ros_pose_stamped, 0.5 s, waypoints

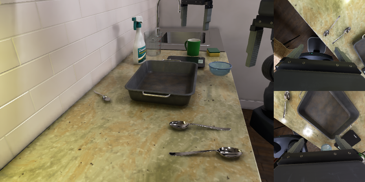R 285 -438 1182, 0 0 -100, 0 -100 0, 110. L 445 -24 1169, 0 0 -100, 0 -100 0, 110. Camera 840 163 1316, -39 -80 -46, -88 47 -5
right_pose: {position: {x: 0.2846, y: -0.4384, z: 1.1816}, orientation: {x: -1.000, y: 0.000, z: 0.000, w: 0.001}}
right_gripper: {position: 0.1100}
left_pose: {position: {x: 0.4452, y: -0.0243, z: 1.1692}, orientation: {x: -1.000, y: 0.000, z: 0.000, w: 0.000}}
left_gripper: {position: 0.1100}

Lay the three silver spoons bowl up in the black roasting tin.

right_pose: {position: {x: 0.2935, y: -0.4234, z: 1.1675}, orientation: {x: -1.000, y: 0.021, z: 0.002, w: 0.002}}
right_gripper: {position: 0.0700}
left_pose: {position: {x: 0.4340, y: -0.0048, z: 1.1687}, orientation: {x: -1.000, y: 0.000, z: 0.000, w: 0.000}}
